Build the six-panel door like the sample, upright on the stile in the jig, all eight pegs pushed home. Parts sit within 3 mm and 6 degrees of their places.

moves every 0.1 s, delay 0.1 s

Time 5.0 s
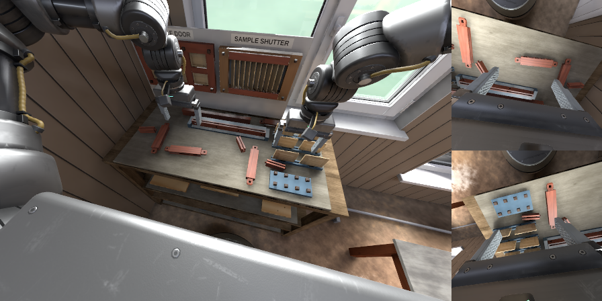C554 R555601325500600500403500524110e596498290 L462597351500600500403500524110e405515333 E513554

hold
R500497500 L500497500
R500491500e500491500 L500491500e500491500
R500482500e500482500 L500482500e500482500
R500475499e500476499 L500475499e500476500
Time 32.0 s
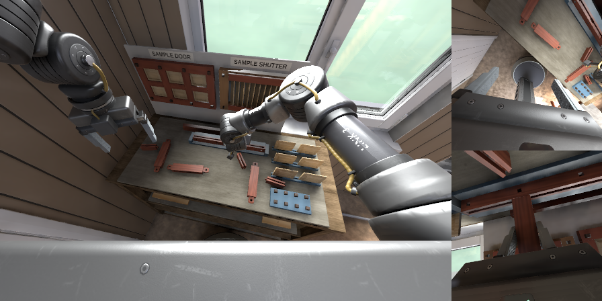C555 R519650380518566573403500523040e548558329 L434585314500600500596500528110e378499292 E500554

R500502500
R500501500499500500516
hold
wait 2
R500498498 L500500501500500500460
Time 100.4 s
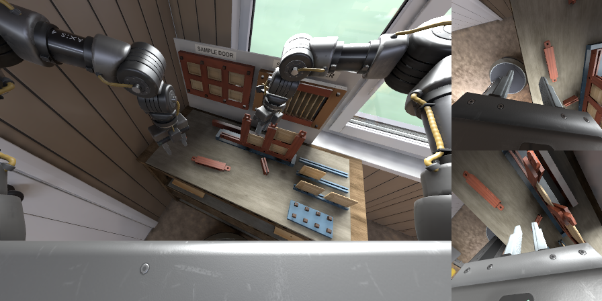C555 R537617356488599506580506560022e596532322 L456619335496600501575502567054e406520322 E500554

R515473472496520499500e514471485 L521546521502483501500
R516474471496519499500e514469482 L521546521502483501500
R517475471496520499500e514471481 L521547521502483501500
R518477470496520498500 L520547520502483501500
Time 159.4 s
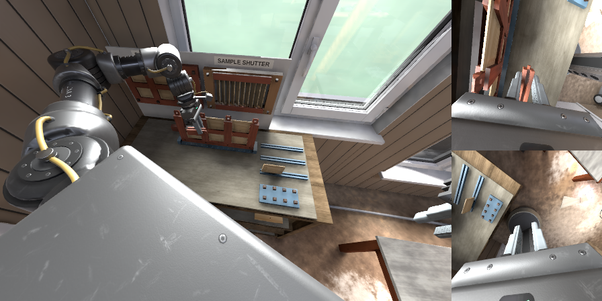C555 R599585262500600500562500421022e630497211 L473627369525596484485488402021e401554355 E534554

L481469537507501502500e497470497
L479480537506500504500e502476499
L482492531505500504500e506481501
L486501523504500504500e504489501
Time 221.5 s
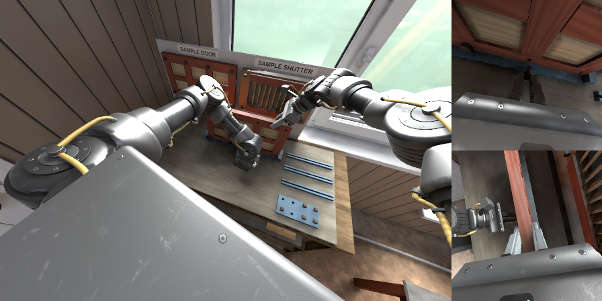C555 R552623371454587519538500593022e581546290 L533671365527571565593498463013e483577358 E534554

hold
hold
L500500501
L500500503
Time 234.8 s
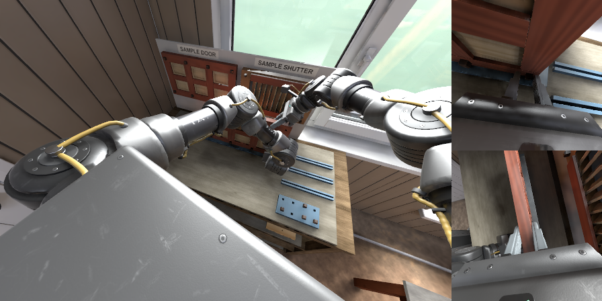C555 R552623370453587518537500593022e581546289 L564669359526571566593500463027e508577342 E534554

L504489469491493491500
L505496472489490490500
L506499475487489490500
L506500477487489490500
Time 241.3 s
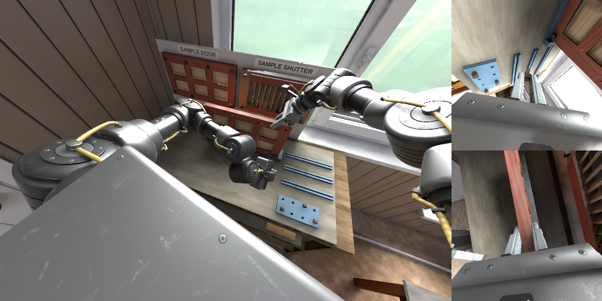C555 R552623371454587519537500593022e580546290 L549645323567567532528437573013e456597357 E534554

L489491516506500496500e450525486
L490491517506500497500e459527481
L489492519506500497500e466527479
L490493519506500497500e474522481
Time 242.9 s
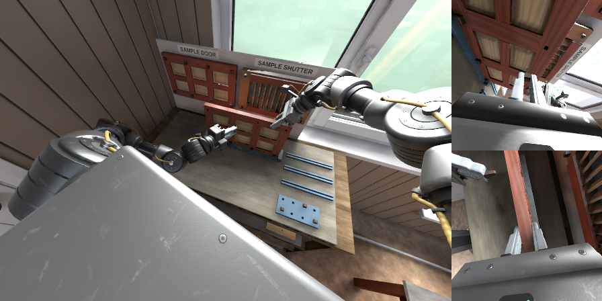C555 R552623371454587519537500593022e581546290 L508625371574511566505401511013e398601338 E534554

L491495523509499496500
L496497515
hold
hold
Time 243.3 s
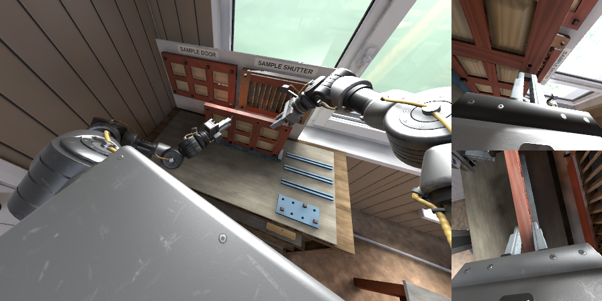C555 R552623370453587519537500593022e581546290 L505623378573500568500400500013e397600338 E534554

L501501500500500500500
hold
hold
L501501502
L502501504
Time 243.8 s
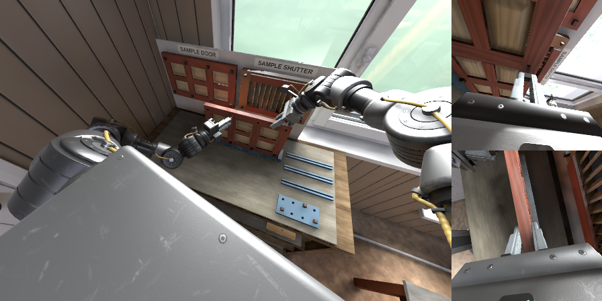C555 R552623371454587519537500593022e581546290 L505623378573500568500400500013e397600338 E534554

L503501506
L503501508
L504500510
L504500511e505496506
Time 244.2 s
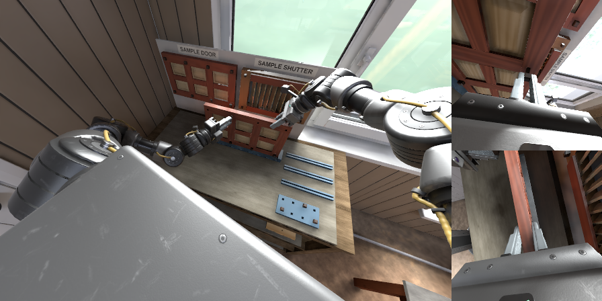C555 R552623371454587519538500593022e581546290 L506623380573500568500400500013e398600338 E534554

L504501511
L505501512499499501500
L506501515
L507502517
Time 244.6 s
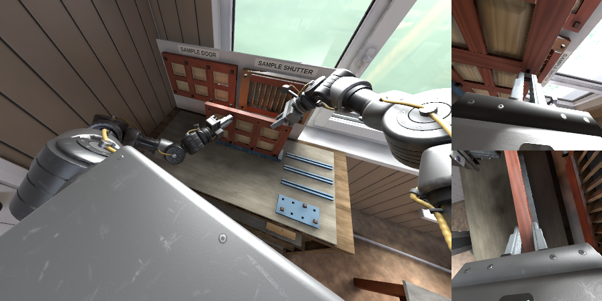C555 R553623371454586519539500592022e581547290 L507623383574500568500400501013e399599340 E534554

L505502513
hold
hold
L501502503
L500502500500499500510
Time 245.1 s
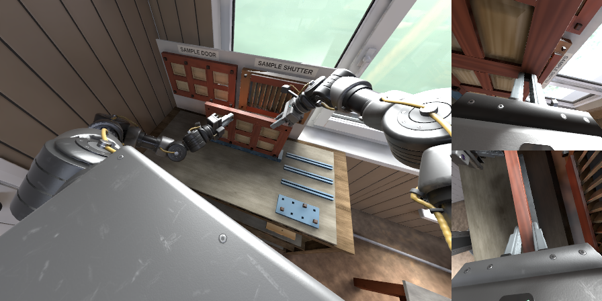C555 R553623371454586519539500592022e581547290 L508623386573500568500400501013e400599341 E534554

L500502500500499500506
hold
hold
L500501500500500501509
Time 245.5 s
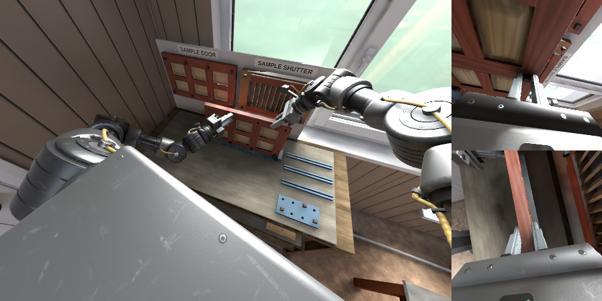C555 R552623371454586519538500593022e581546290 L508623385573500568500400500019e400599340 E534554

L493501492
L489502481499501500500
L500506469494503500500
L518510462490504501500
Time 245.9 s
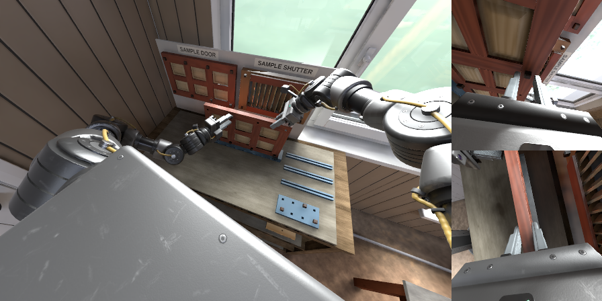C555 R552623371453587519537500593022e581546290 L505623381573501568500400501028e398599339 E534554

L530513461486506502500
L532514464483507503500e516508506
L533513466482507503500e519505510
L533513467482506503500
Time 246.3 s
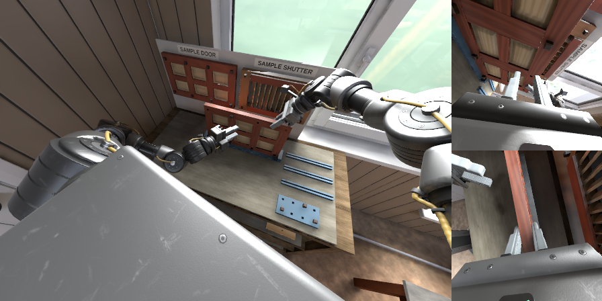C555 R552623371454587519537500593022e581546290 L516628363579517559504403522028e404604340 E534554

L534514468482506504500
L534514468481506504500
L534514468481505505500
L535514467481505505500
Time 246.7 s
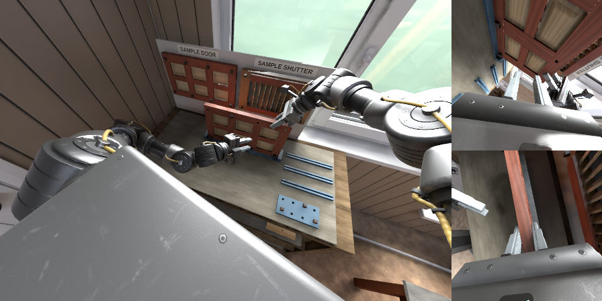C555 R552623371454587519538500593022e581546290 L528633351581533548511411543028e412606342 E534554

L535513467481504505500e540489524
L535514468481504506500e546481528
L534514469481503507500e551477528
L534515469481503507500e558475525
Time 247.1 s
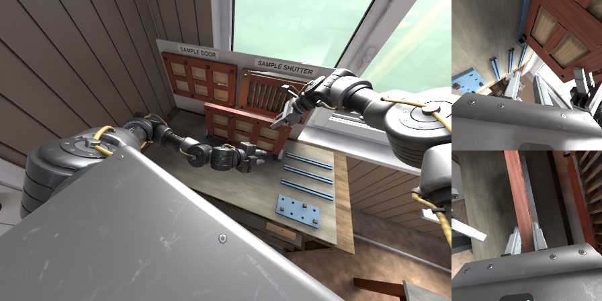C555 R552623371454587519538500593022e581546290 L543638336581550532520426564028e428604351 E534554

L533515469481502508500
L532515469481502509500
L532515470482502509500
L532516470482501510500
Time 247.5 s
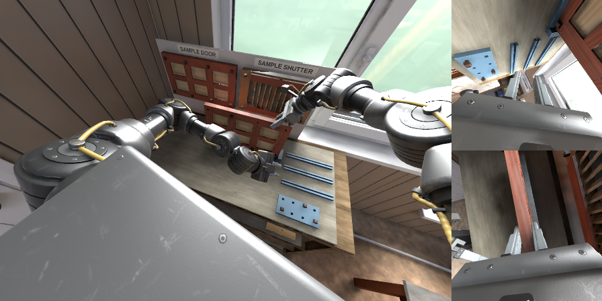C555 R552623371454587519538500593022e581546290 L557644323576564514529448580028e453594358 E534554

L533516469482501510500
L533516469482500511500e553495488
L532517470483500511500e549497485
L532517471484500511500e545500482
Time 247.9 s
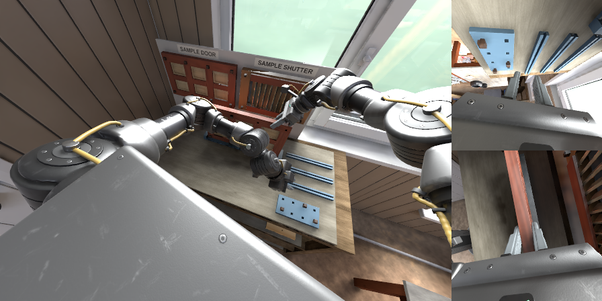C555 R552623371454587519538500593022e581546290 L572651308564576494536477591028e481592353 E534554

L529518472486500509500e539505479
L526518476489499507500
L519518483494500505500
L513515490497500502500
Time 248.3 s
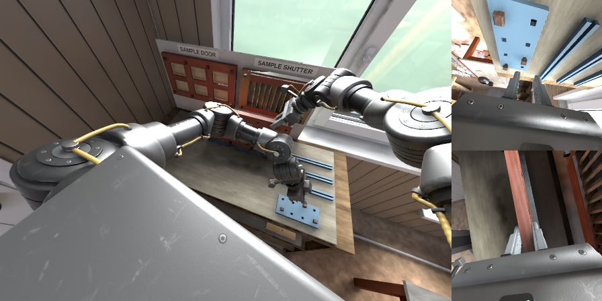C555 R552623371454587519538500593022e581546290 L582658298555581481537497593028e492594347 E534554

L507509496
L502504500
hold
hold
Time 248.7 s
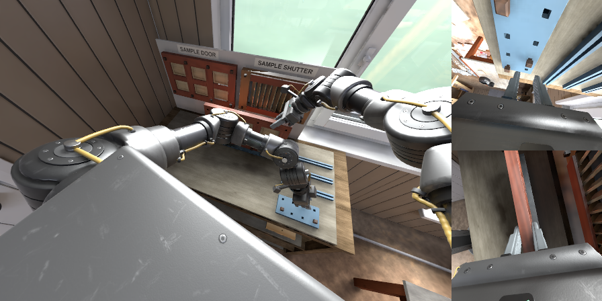C555 R552623371454587519538500593022e581546290 L586662295554582479537500593028e496596343 E534554

L500509501
L500517501
L499520501
L500517501500501500500
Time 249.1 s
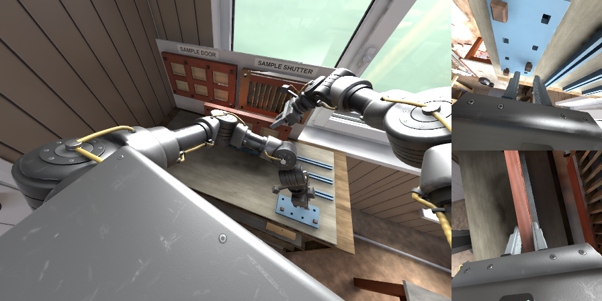C555 R552623371454587519538500593022e581546290 L585665295554582479537500593028e495598342 E534554

L500511502
hold
hold
L500501501500500500472
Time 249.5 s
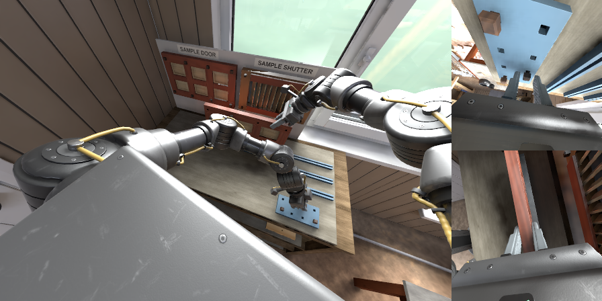C555 R552623371454587519538500593022e581546290 L585670295553582478538500592028e495600341 E534554

hold
hold
hold
hold
hold
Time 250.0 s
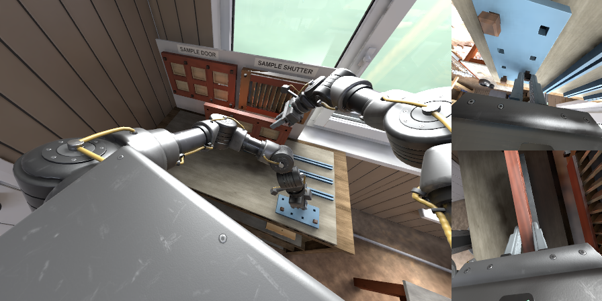C555 R552623371454587519538500593022e581546290 L585670295553582478538500592013e495600341 E534554

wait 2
L500487501
L499474503501500499500
L497468510506501495500e494482515
L493471517511502490500e484485518
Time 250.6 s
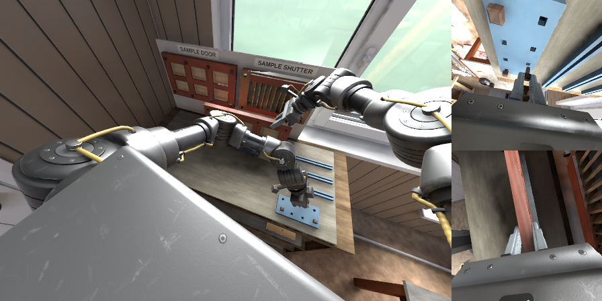C555 R552623371454587519538500593022e581546290 L585661297556581481538495592013e494596344 E534554

L491476521514502488500
L491480522515502488500
L491481523516502488500
L490482523517502488500
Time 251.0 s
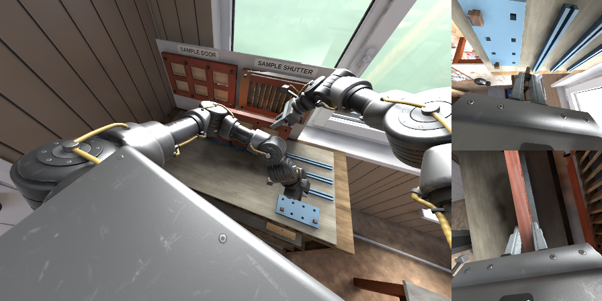C555 R552623371454587519538500593022e581546290 L581652306569572496538469587013e484593351 E534554

L490483523517501489500
L490484523517501489500
L491484524517501489500e474502508
L490484524517500490500
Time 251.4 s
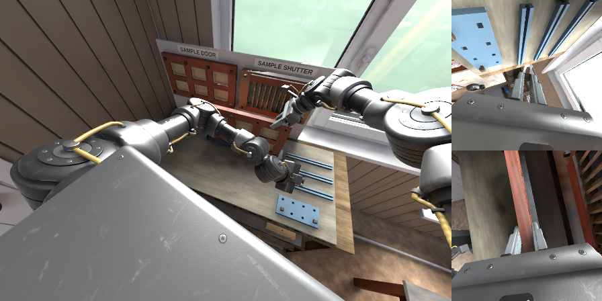C555 R552623371454587519538500593022e581546290 L577645314578561509533446577013e476594354 E534554

L490484525518499491500
L489484525518499491500
L489485526519498491500
L490485526519498492500
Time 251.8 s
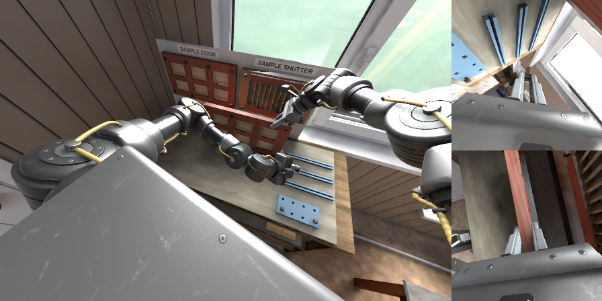C555 R552623371454587519538500593022e581546290 L572637325586544525523422559013e464597356 E534554

L490485526519497492500
L490485527519497492500
L490486527519496493500e493516491
L490486527520495494500e495515491
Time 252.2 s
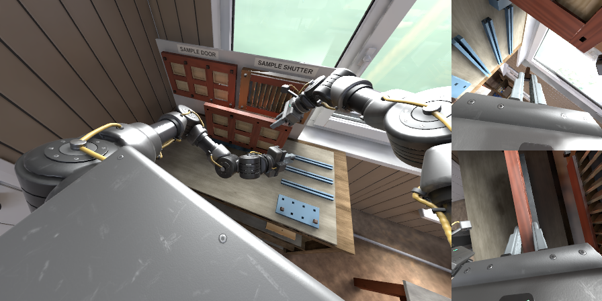C555 R552623371454587519538500593022e581546290 L568632334588529537514409539013e460602354 E534554

L491486527520494494500e496514491
L491487527519494494500
L493488526517494495500
L495490525515494496500e494510494
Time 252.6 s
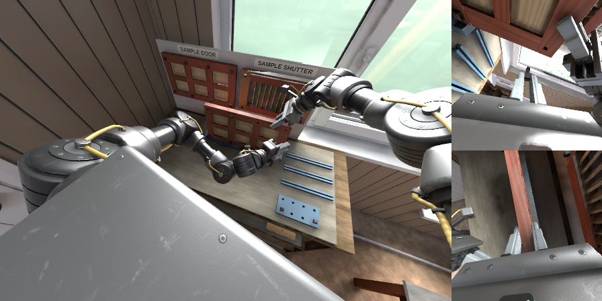C555 R552623371454587519538500593022e581546290 L564626345587510549504401514013e458607351 E534554

L498492524510496497500e492507496
L500495522506497498500e493502500
L501497514503499499500e496498502
hold
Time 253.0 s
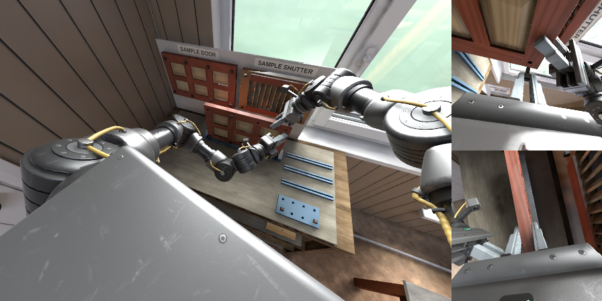C555 R552623371454587519538500593022e581546290 L563622354584500555500400500013e455609350 E534554

hold
hold
L501501502
L501501504
L502501507
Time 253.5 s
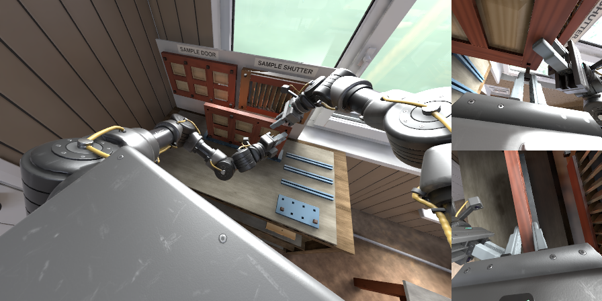C555 R552623371454587519538500593022e581546290 L563622355584499554500400500013e455609350 E534554

L504501510
L505501511
L504501511
L505501513
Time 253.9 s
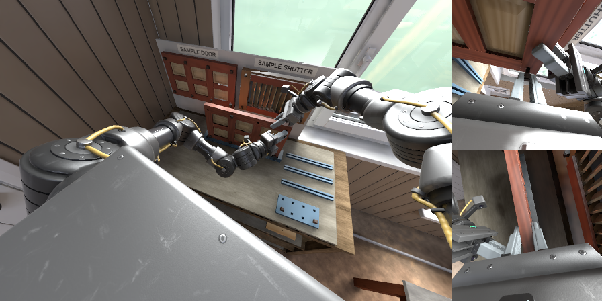C555 R553623371454587519537500593022e581546290 L564622357584499554499400500013e455607351 E534554

L506501515
L506501516
L506501515
L505501512
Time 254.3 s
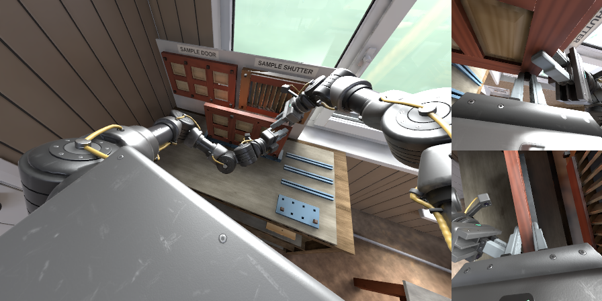C555 R553623371454587519537499593022e580547290 L565622361584499554499400500013e454605352 E534554

L503501509
hold
hold
L501501504
L500501501500499501510
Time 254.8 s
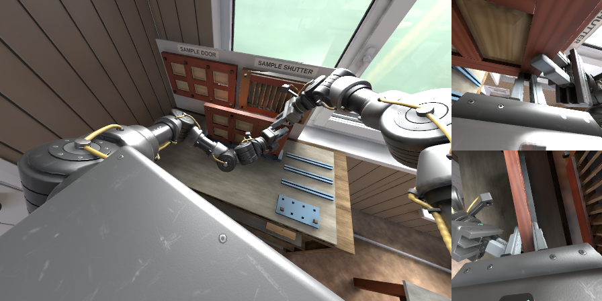C555 R553623371454587519536499593022e580547290 L566622362585499553499400500013e455605352 E534554

L500501500500499501506
hold
hold
L499501501500499500510
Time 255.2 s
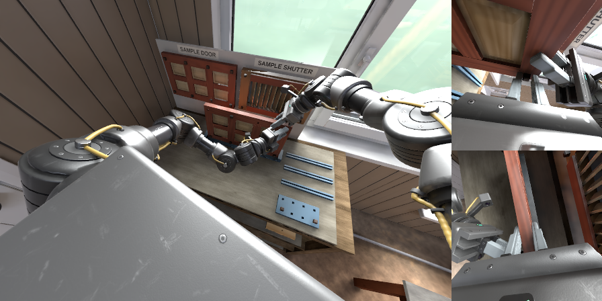C555 R552623371454587519537500593022e581546290 L565622361584500554500400500019e454605352 E534554

L491501495e496501500
L484502486498500500500
L488507474493503501500
L498511465488505503500
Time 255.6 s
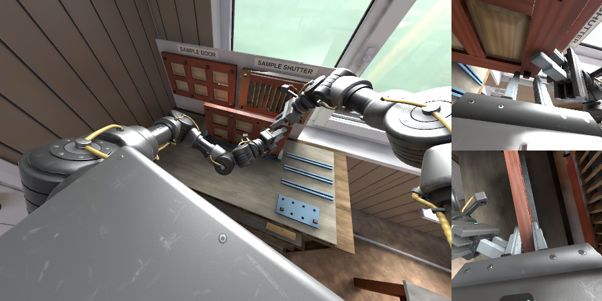C555 R552623371454587519537500593022e581546290 L562622358584500554500400500029e452606351 E534554

L507512464485505504500
L511513467484505504500e510499500
L512514469482505505500
L512513470482505505500
